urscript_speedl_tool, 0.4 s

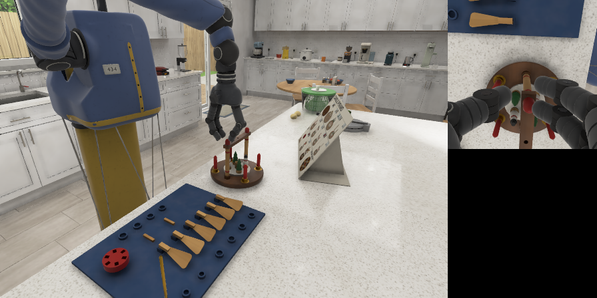R 8 316 812, 0 100 1, -83 0 56, 24, tips 0 -23 176, 15 23 178, -15 23 178. Base. Camera 530, 0 42 91, 100 0 0

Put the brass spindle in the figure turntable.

speedl(in_tool([0.211, -0.083, -0.005, -0.01, 0.01, 0.18]), a=5)
rq_move(235)
set_thumb([0.000, 0.014, -0.001])
set_index([0.000, -0.017, -0.001])
set_middle([0.000, -0.014, -0.001])
set_base([0.000, 0.000, 0.000])
